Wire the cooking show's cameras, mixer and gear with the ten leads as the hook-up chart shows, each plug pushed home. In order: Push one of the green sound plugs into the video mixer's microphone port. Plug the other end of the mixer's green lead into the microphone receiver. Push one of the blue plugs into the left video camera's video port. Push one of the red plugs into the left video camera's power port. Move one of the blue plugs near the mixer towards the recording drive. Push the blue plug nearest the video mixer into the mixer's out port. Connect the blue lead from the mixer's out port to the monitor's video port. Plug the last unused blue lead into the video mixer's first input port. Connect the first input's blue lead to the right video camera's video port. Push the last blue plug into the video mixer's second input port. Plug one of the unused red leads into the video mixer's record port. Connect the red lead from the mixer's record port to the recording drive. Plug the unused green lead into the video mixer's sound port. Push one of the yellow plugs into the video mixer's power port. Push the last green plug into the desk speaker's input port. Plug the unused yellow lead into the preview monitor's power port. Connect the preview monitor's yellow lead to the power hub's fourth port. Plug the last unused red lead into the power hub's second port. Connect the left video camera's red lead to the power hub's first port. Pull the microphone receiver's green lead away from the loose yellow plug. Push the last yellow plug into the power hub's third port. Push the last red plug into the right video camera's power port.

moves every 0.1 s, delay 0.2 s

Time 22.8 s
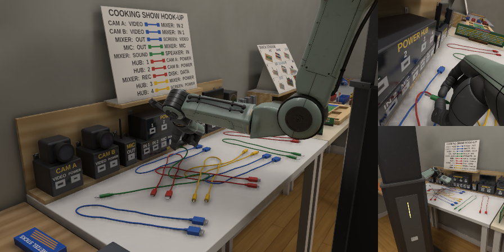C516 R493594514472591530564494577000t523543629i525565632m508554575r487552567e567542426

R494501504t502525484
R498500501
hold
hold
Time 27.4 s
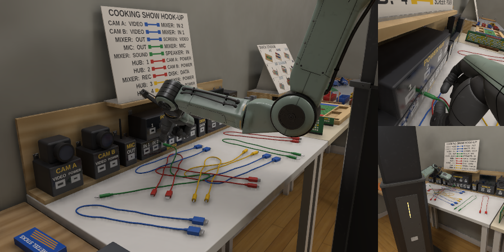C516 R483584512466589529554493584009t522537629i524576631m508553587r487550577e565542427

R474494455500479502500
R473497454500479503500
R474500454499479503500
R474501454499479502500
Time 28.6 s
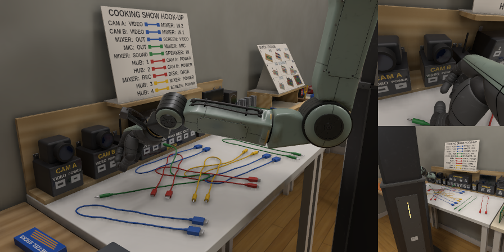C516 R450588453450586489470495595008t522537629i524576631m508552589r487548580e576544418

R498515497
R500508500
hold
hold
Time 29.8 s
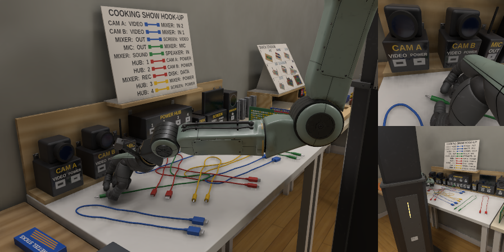C516 R444604447451586483461497592008t522537629i524576631m508552589r487548580e571543418

R500501500
hold
R500500500
Ri500498500
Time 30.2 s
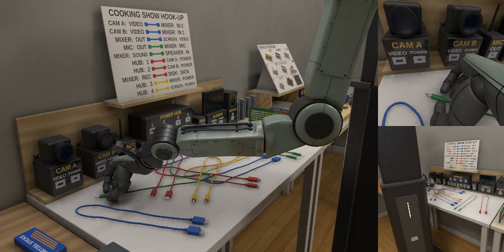C516 R444605447451586483461496592008t522537629i524576631m508552589r487548580e571543418

Rt500504500i500495500
Ri500495500
Ri500494500
Ri501494500
Rt500502500i501494500
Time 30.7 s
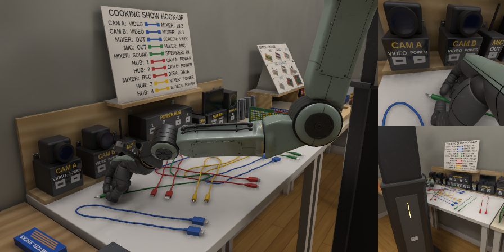C516 R444605447451586483461496592003t522540629i524571631m508552589r487548580e571543418

Rt500503500i501494499
Rt500504500
Rt500500499i500499500
Rt501508496i501491495m500500498r500500498
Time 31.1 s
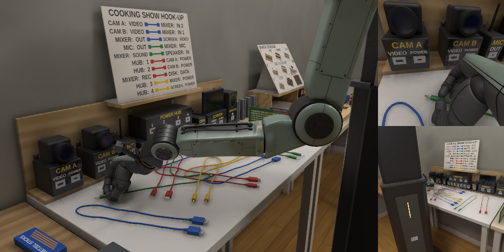C516 R444605447451586483461496592000t522542629i525565631m508552589r487548580e571543418

Rt503517490i504483488m500500496r500500496
Rt504524486i506478483
Rt503520489i504481487m500500496r500500496
R500498500t502517491i504483489m500500496r500500497
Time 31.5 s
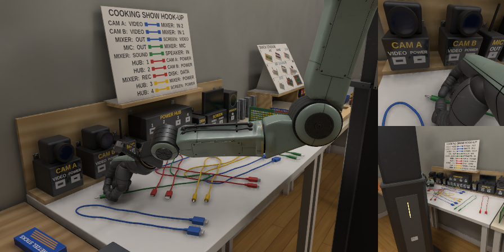C516 R444605447451586483461496592000t522543628i525565631m508553586r487548577e571543418

R500495500t502512494i503487492m500500496r500500497
R500489500m500500496r500501497
R500484500i503488492m500500496r500501497
R500485500
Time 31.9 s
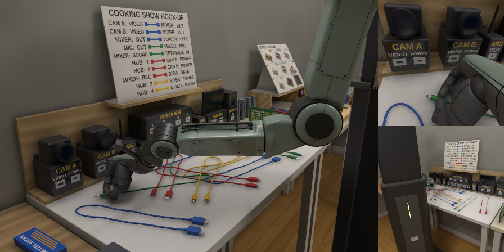C516 R444604447451586483461496592000t522543629i525565632m508553582r487548573e571543418

R500489500m500500497r500501497
R500494500
R500498500t501511495m500501498r500501498
Rr500501498
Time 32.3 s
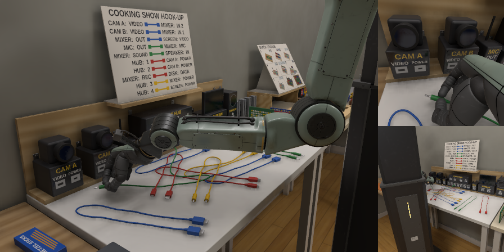C516 R444598447451586483461496592000t522543629i525565632m508553578r487550570e572543418

hold
hold
R500497500500502500500
R501494501500506500500
R501493501500513499500
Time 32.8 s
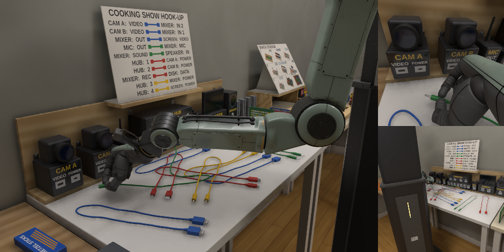C516 R444598447451586483462496592000t522543629i525565632m508554576r487551567e572543418

R502493502500520499500t502512494i503486491r500501500
R503494502500524500500t502515492i504484489
R504495502500527500500t502517491i504482488
R503495503500528500500t503519489i505480485
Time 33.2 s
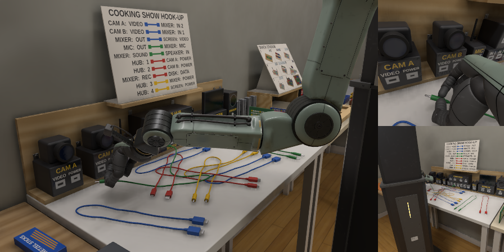C516 R445595448449586495484497599000t522543629i525565632m508554576r487552567e569543417

R503495504500528499500t503522488i505478484
R504495505500528499500t504524486i506476482
R505495505500528499500
R506495507500527499500i506476481
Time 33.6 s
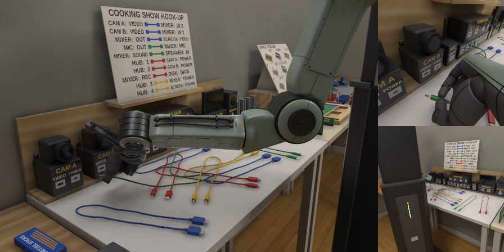C516 R447592451451585516526497596000t522543629i525565632m508554576r487552567e558540415

R508495511500524498500
R514498518500518497500
R519501525500511497500
R523503531501505497500t503522487i505477482m500501499
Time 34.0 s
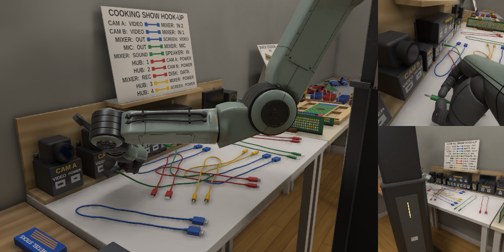C516 R451590455461586533560497580000t522543629i525565632m508554576r487552567e544535414

R527504534501502497500t502518490i504481486m500501498r500500499
R527505535501500497500t501514493i503484489m500501498r500501498
R524505534501500497500t501512494i503486490r500500499
R517506531501501497500
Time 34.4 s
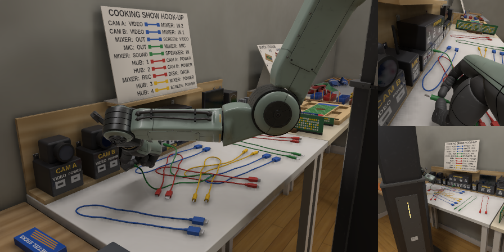C516 R462592470467587536566493575000t522543629i525565632m508555575r487552567e547537418

R509506527501500498500t502514492i503484488m500499501r500500501
R499505520501500498500t502517491i504482487r500500501
R491504513t503519489i505480485
R491502508t503521488i505478483
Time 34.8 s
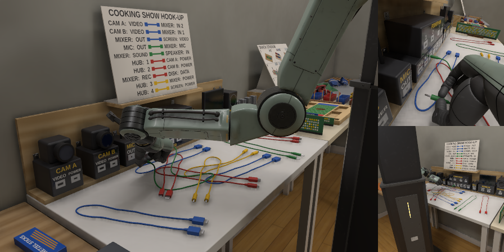C516 R468595483470588537565490575000t522543629i525565632m508554575r487552566e552539421

R495500504
Rt503519490i505480485
R500500500t502514492i504484488m500501499r500500499
Rt501511495i503487491
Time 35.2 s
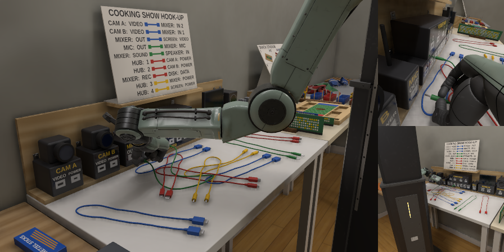C516 R465595486471588537565490575000t522543629i525565632m508554575r487552567e548537423

hold
Rm500500501r500500501
R498499501499500500500
R497499502498500500500
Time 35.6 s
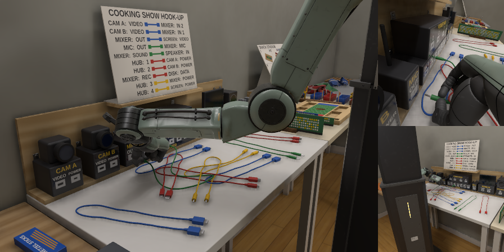C516 R465595486471588538565490575000t522543629i525564632m508555574r487552566e548537423

R495499504497500500500
R494499505497500499500
R494500505497500499500
R496500503
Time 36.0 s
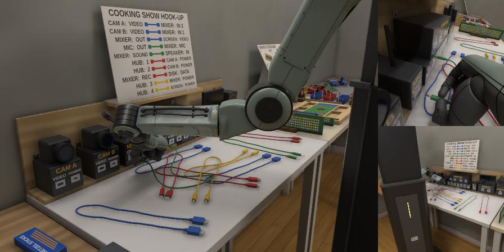C516 R463595487471589535565492575000t522543629i525564632m508555575r487552567e546536424

hold
hold
hold
R499500501499500500500
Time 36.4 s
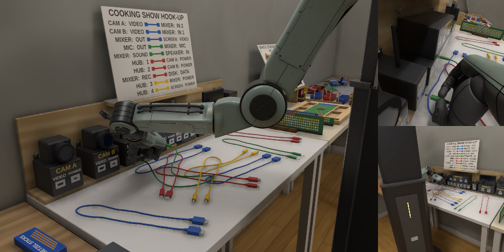C516 R462595488472590533565493575000t522543629i525564632m508555575r487552567e544535425

hold
R498500503
R497500503500500499500
R495500504
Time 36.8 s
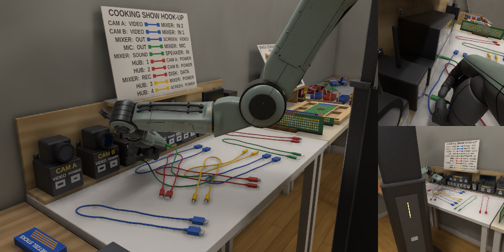C516 R461595489472591532565494576000t522543629i525564632m508555575r487552567e544535426

R494500504
R493499505
R492499505t502512494i503486490
R491499505t502514493i503484488
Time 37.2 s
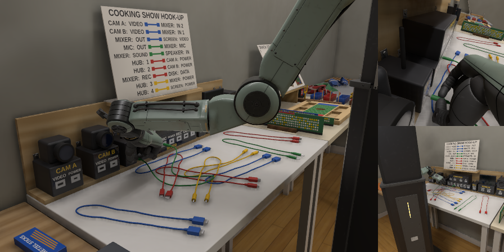C516 R460595490473591532565493575000t521543629i525564632m508555575r487552567e541533427

R490499505t503517491i504482486
R490498506t504519490i504480485
R490498505t506521488i504478482
Rt507523487i505476481
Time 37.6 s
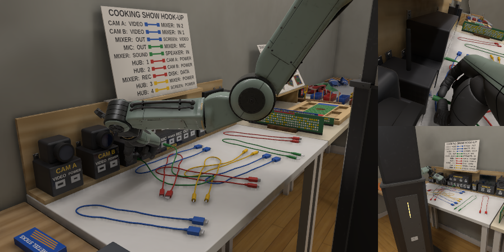C516 R458595492473591532565493575000t518543629i525565632m508555575r487552567e538532428

Rt508523487
hold
Ri506476480
Rt506517491i504481486
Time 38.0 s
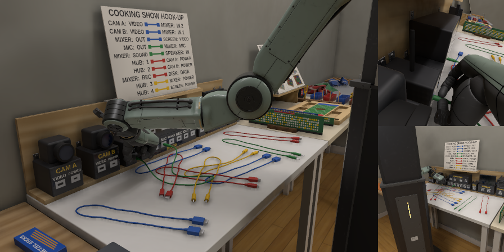C516 R457595492473591532565493575000t518544628i525565632m508555575r487552567e537531428

Rt502506497i501493496
R496499501t500499500i501500500
R497499501i500501500
R499500500t500498500i500501500
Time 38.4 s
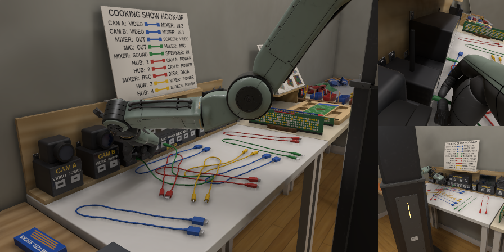C516 R457595492473591532565493575000t518544628i525565632m508555575r487552567e537531428

Ri500501500
R502499499t501496500i500503500
R504495498t502494500i499509499m500499504r500498504
R505491496t502491502i498512499m500499507r500498506
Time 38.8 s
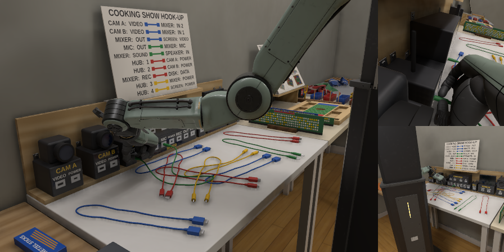C516 R456595493473591532565493575000t518542628i525566632m508555575r487552567e537531428

R509488493t502490502i498512499m500500507r500499506
R512486491t502492500i499508499m500500507r500499507
R511489491t502496499m500499506r500499506
R508493493t501500499m500499505r500498505
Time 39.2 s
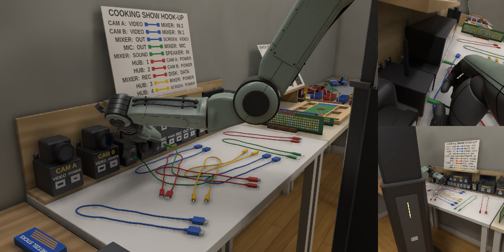C516 R459591490473591532565493576016t520531630i523580631m508554582r487550573e541533427

R505497497t501502500m500499504
hold
R500500500r500500501
hold
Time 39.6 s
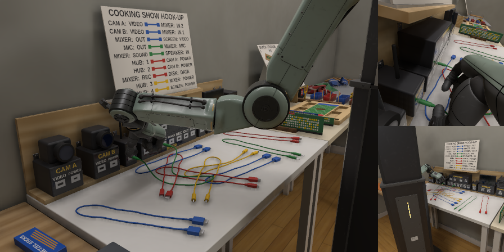C516 R463588488472591532565493576018t522530629i523582630m508552589r487548579e545535425

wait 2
R500501500
Re499494500
Re499489500
Re499486500
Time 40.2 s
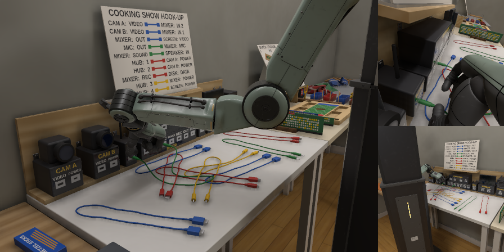C516 R463588488473591532565493576017t522531629i523582630m508552589r487548580e545535425

R500500500e499488500
R500499500e499491500
hold
hold
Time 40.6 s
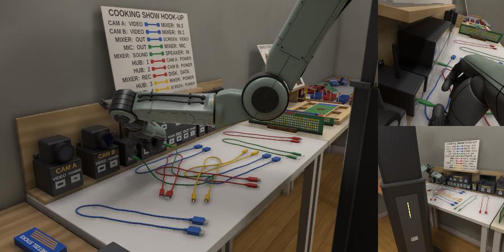C516 R463588488473591532565493576017t522531629i523582630m508552589r487548580e544530425

hold
hold
R502498497500495500500
R504496492500489500500
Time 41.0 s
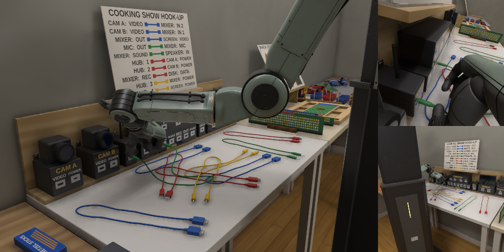C516 R463588488473591532565493575017t522531629i523582630m508552589r487548580e544529425

R507493487499482501500
R509491483499476501500
R512490480500471501500
R512489478499468502500
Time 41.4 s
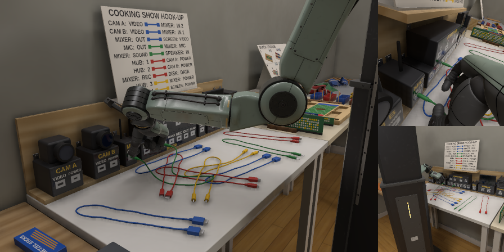C516 R464586483466591524548494588017t522531629i523582630m508552589r487548580e554533423

R512488477499467502500
R512488478499468501500
R511491479499470501500
R509494480499472501500
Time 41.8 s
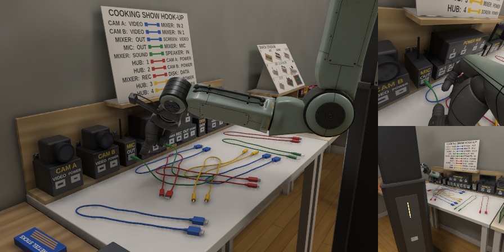C516 R469581472458591504501496600017t522531629i523582630m508552589r487548580e577538418

R508496482499473501500
R508498483498474501500
R508500483498476501500
R508500484499476500500
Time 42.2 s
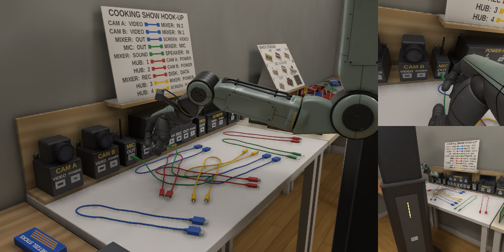C516 R473578463460591485459497591017t522531629i523582630m508552589r487548580e591538414

R507500484499476500500
R507501483498476500500
R508500481498474500500
R508500480498472500500
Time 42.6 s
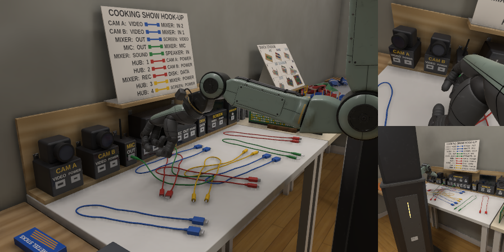C516 R477578455468590471429498570017t522531629i523582630m508552589r487548580e594538411

R509500479498470499500
R509500478498468499500
R509500477498467499500
R509501476498467498500
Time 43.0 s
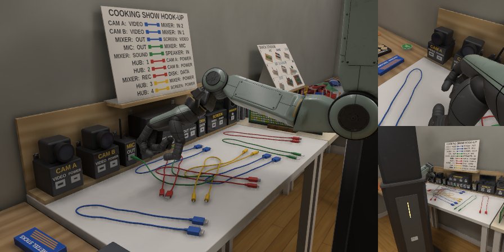C516 R481578445485590459406499533017t522531629i523582630m508552589r487548580e591538412

R509500476499467498500
R509500475499467498500
R509501475499467498500
R510503475499467497500
